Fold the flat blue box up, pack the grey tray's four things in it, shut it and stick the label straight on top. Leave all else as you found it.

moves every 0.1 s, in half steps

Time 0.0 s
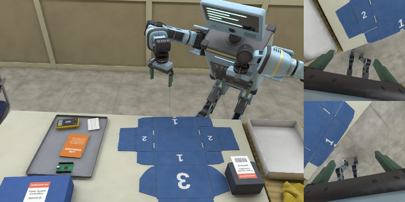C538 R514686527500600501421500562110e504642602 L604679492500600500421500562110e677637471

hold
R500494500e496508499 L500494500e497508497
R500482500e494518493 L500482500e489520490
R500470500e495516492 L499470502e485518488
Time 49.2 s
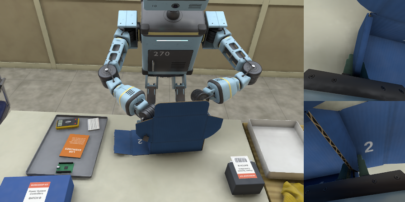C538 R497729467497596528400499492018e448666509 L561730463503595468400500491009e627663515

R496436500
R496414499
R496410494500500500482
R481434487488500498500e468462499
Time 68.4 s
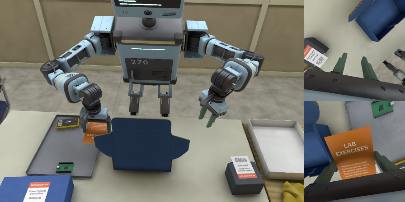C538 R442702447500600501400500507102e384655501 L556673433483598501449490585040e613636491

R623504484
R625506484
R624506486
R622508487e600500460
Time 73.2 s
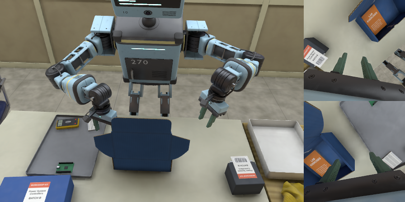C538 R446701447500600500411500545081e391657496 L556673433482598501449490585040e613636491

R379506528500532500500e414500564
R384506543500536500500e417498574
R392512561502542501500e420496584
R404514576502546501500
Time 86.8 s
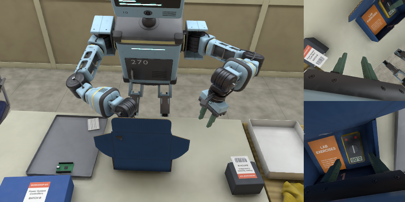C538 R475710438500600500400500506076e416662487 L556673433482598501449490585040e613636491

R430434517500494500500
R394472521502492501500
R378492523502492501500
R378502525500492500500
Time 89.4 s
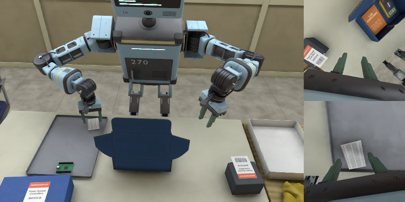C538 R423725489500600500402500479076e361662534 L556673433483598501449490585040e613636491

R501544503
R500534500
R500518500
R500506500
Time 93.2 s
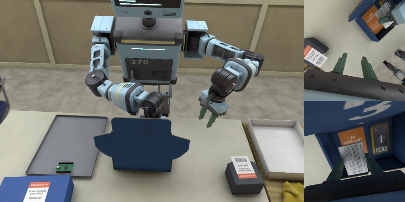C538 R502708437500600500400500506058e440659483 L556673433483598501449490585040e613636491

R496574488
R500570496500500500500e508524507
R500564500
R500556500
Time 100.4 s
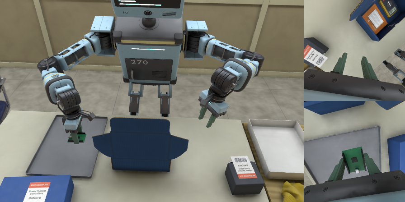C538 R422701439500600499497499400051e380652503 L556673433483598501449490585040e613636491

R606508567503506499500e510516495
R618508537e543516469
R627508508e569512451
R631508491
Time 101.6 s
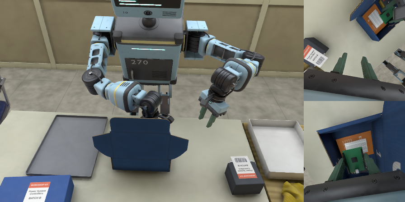C538 R502705438500600500495500400051e437655482 L556673433483598501449490585040e613636491

R527502497
R499500497501500498500
hold
hold
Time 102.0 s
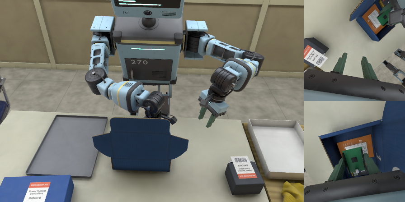C538 R503705438500600500495500400051e440655482 L556673433483598501449490585040e613636491

R493538491
R487576483
R490592486
R498582495
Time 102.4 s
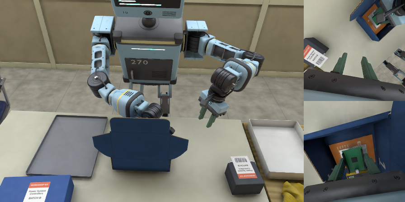C538 R501720436500600500495500400051e441661484 L556673433483598501449490585040e613636491

R500560500
R500534500
hold
R500504500
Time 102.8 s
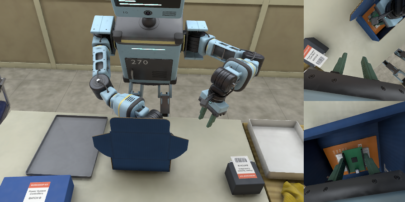C538 R501727436500600500495500400051e443665485 L556673433483598501449490585040e613636491

hold
hold
R500502500500500500513 L472494473496522505500
R500492500 L445488448491542512500
R499448502e486472491 L431488438489550513500
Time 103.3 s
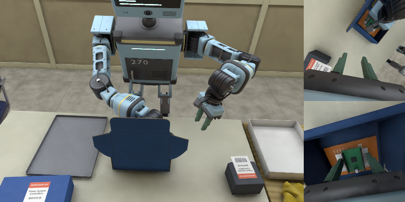C538 R501726436500600500495500400064e443665485 L549672426477597502468491594040e607636487

R499398504500500500476e478448484 L434488437489550513500
R493374508e471440485 L434484437489552513500
R479382511501500498500 L440486444489548513500
R442404508500500494500 L459490466491530507500
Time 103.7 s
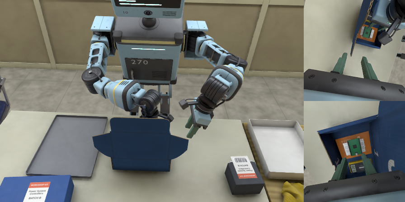C538 R498700438501600500495500400040e436654482 L535669413469595504504497600040e589634478

R407430509500502489500 L485498488
R390440511500502487500
R387444512502500488500
R385446511502500488500e391484530
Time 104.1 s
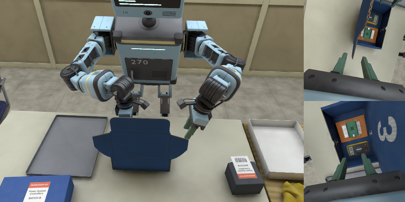C538 R475687440510599500494500400040e413651485 L535669413470595503505498600040e587634477

R386448509502500488500
R389446506500500489500
R393448497500500487500
R411452459501500485500
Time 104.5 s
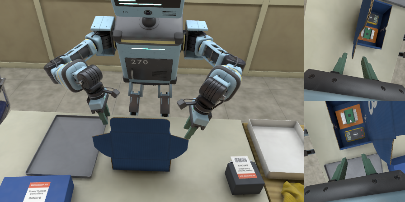C538 R451675440520598500494501400040e393648493 L535669413470595503505498600040e587634477

R435460423501500485500
R464472408500500487500
R484484409500500489500
R494490419499500491500
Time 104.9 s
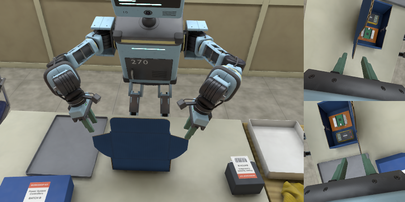C538 R443670421530595500494502400040e398643490 L535669413470595503505498600040e587634477

R498494452500500496500
hold
hold
hold
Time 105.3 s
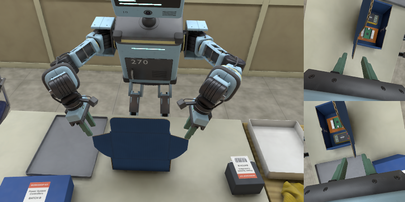C538 R443669417531595500494502400040e404640487 L535669413470595503505498600040e587634477

hold
hold
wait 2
R509520499 L496518500
R517538500 L489538502
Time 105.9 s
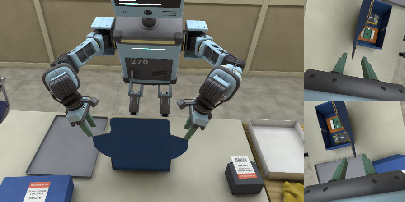C538 R444671417531595500494502400040e404641487 L534670413470595503505498600040e587635477

R522546499 L487546501501500503500
R519542501e497516501 L487544501
R519544501 L487544501
R515540499498500499460 L488540504500498500460
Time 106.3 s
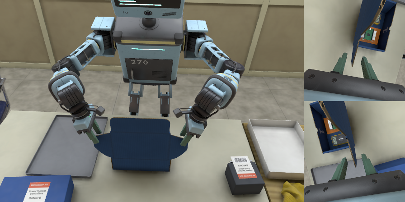C538 R448681417531595500494502400040e404646487 L532681413469595504505498600040e587641477

R511524500 L491524501
R504508501 Le502496501
hold
hold
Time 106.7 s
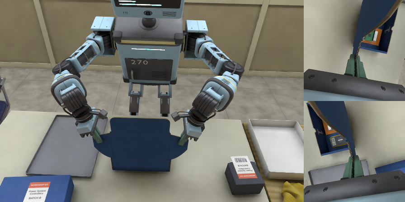C538 R449684417531595499494501400003e404648487 L530684414469595503504498600003e587641477

hold
R500500500500504500500 L501498503500496500500
R501500509500524500500 L500500511500476500500
R502500518500546500500 L499500519501454498500
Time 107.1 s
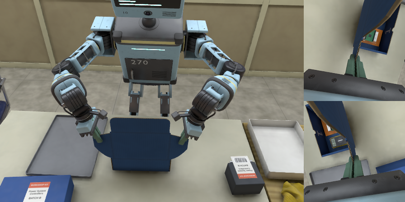C538 R450684418531595497487502401002e402648488 L530684414469595500496499600002e590641478

R504500523500556500500 L495500524501444498500
R507500522502558501500 L494500523503444499500
R512500519502558501500 L492500523503442499500
R513500517500558500500 L490500522503442499500
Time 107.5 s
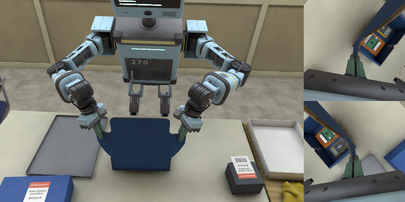C538 R451684423526595485447501415002e395652492 L529683419472595487456499590002e597642481

R515498518500558500500 L486502520503442499500e506488502
R517498517502558501500 L485502518503442499500
R520498514502558501500 L484502515503442497500
R521500512500558500500e511496493 L482502515503442497500
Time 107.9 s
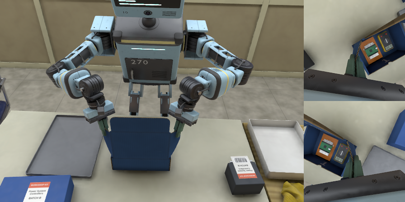C538 R454684426517595476416501446002e394653493 L526683423480595477422499563002e598640482

R523500508500558500500e517494489 L481502512503442499500
R523500506500556500500 L479502509503442499500
R526500505502558501500 L478502507503442499500
R524500505500556500500 L476502506501444498500
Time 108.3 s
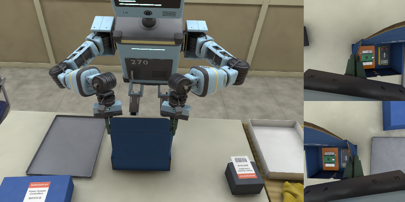C538 R458684428506595471402500481002e399653490 L522683425490595471404499529002e593639479

R521506512487544500500 L482508515489456500500
R517514523473532499500 L486518527473468503500
R511526538460516500500 L494528538460482504500e524516511
R505534544450504503500 L499538544452494504500e533524514
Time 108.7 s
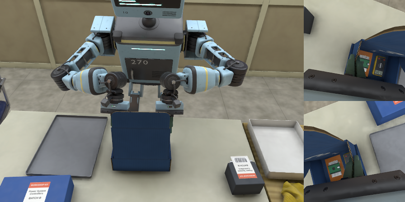C538 R462686433495588453401501513002e398657492 L519685430500588452400499498002e593640479

R503542544445500503500 L501546545445500503500
R502546541445500503500 L501550543447502504500
R502548535447500504500e481548534 L500552534450502503500
R502552530447500506500e491550531 L500554530450500503500
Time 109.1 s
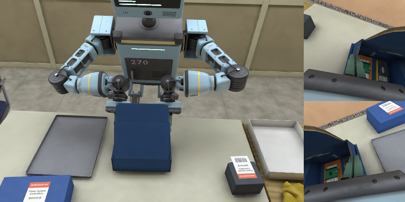C538 R463695442494560420401505512002e391668500 L520694439499559419400496499002e597651482

R502554524449500507500 L499556525449500505500
R501554520449500505500 L499556521452502504500
R502538511466500505500 L497540514469502503500e485544507
L497520508
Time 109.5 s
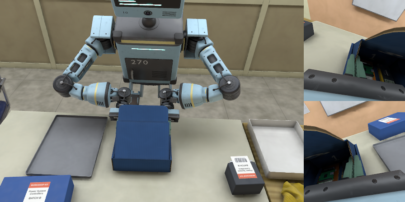C538 R463705446493528404401507509002e391680507 L520704444498527404400494500002e593665484

R501504498499502502500
L497506501503504499500
hold
L497504501
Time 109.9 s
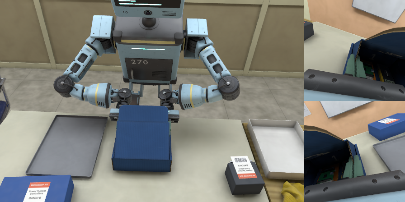C538 R463705447493527404401507509002e391680507 L520705444498526403400493500002e593665484

R499502497501500503538 L497504501504502500538
hold
hold
hold
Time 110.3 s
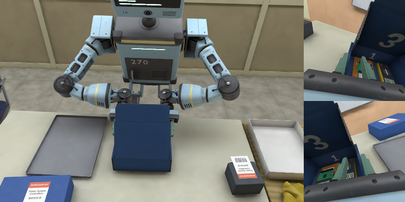C538 R463705446493527404401506509040e391680507 L520705444498528404400493501040e593665484

hold
hold
R499500502502500501540 L501500503500500500504
R502490535502500501540 L506488536503504499500
R504480576506500500540e498506506 L512472577508510496500e523490506
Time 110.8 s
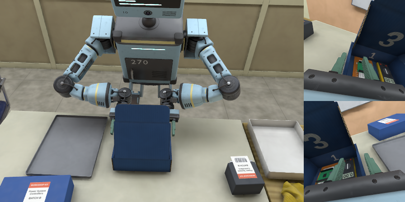C538 R463704449493528404401506509061e391680507 L520704447496529404400494502044e594665484

R503482578522500499529e496498500 L528464568517522494500e564454517
R498492552539498499500e493486495 L547468528528536489500e612414543
R495500532549496501500e489480494 L556472504535544487500e635392573
R494502528551496500500e492478493 L557472502536544488500e627394594
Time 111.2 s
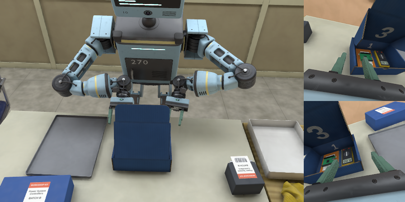C538 R463702462494551414400504509090e389678507 L529697455477546414403499525044e614649493

R494498528547498500500e495480490 L550472503533540491500
R495498526540498500500e497482490 L542474503532534495500
R496500522539498499500 L533478502532530499500
R495500519537498499500e500490496 L522480499534522506500e526448546
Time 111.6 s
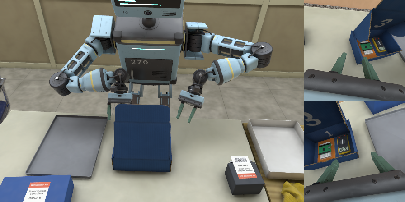C538 R462702467496575434400502508090e388674505 L539691456460566436413494549044e632633512

R496500522534498500500e498488493 L511486498534512511500e509456522
R495500524534498500500e499482491 L506486496536506513500e500464511
R495498524540498500500e495466485 L498488495540500519500e497482501
R495496526543496499500e491454484 L488488491544496525500e496506492
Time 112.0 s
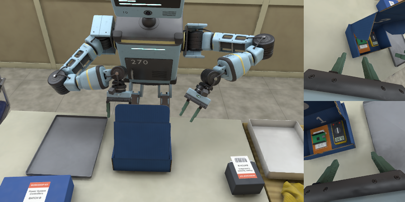C538 R461702472497590457400500506090e388670503 L540688455449575457417472549044e633626515

R498496518529498498500e493466489 L484490490549494529500e497526486
R499498508511500500500 L484486492551492529500e494524483
L484482492550492531500
L484480492550492531500
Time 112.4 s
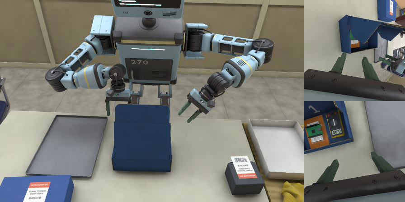C538 R461701475498595469400500506090e387665502 L537685452435573482425440528044e631630511

L484480490551492529500
L485478488551494529500
L485478488550494531500
L486478486550492531500
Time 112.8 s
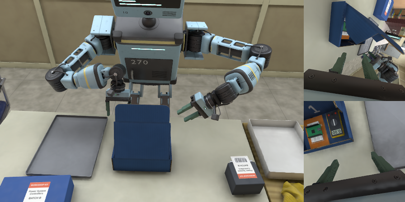C538 R461701475498595469400500506090e387665502 L534680450420560503440420497044e627635506

L486478486549492529500e484540479
L486476486549492529500e483554481
L487476484549492529500e481564482
L487474483549492529500e480564486
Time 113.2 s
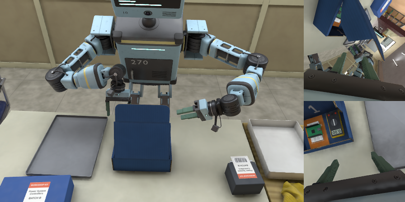C538 R461701475498595469400500506090e387665502 L531676446409537516460416463044e624646501

L487474483549492529500e478566490
L490476481548492531500e477566494
L491476479548492531500e475566497
L491474479551492529500e475566499
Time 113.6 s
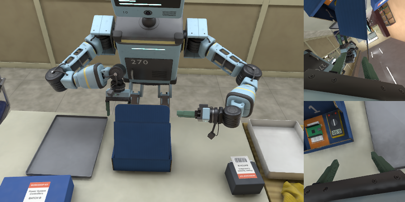C538 R461701475498595469400500506090e387665502 L529670442402509519481429432044e618660500

L489476479551492529500e473568503
L491476479547492528500e474564507
L497484486529496519500e483542506
hold
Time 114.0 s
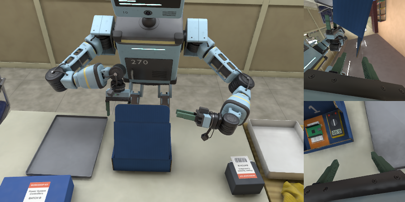C538 R461701475498595469400500506090e387665502 L527666438402485513495453412044e614672501

hold
hold
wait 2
L498500499
R497500501 L496500500
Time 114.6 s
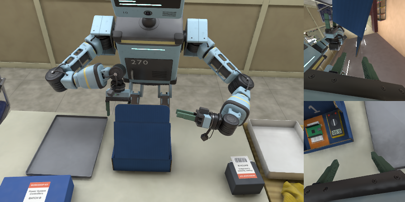C538 R461701475498595469400500506090e387665502 L527666438402484513496453412044e613673501

hold
hold
L500500500
hold
L487496495504500500500
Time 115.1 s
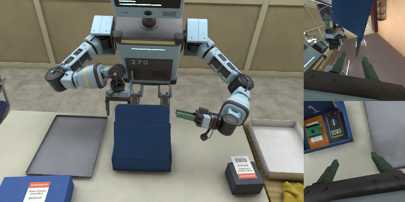C538 R460701475498595469400500506090e387665502 L527666438402484513496453412044e613673501

L460486487509498499500e474516488
L445482488509498499500e463526484
L448486496e466526489
L465492502502498501460e479518494
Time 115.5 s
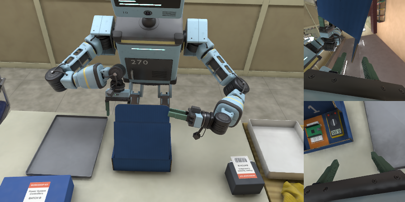C538 R460701475498595469400500506090e387665502 L517663436402484512496458410044e607677498

L484498503500498500460e490510498
L496500499500500500460
hold
L500500500
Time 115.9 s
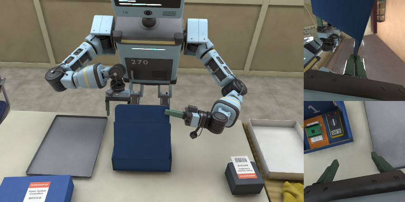C538 R460701475498595469400500506090e387665502 L515662436402484511497458409003e605678498

hold
L502504507489500500500
L502510518470500500500e491526512
L501516526455500501500e483542517
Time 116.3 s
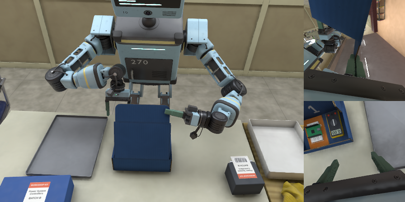C538 R460701475498595469400500506090e387665502 L515663438402484512497449414002e605680499

L500522528448500502500e486536516
L501522526448500502500e493522514
L499520525448500502500e498516512
L500520523447500504500
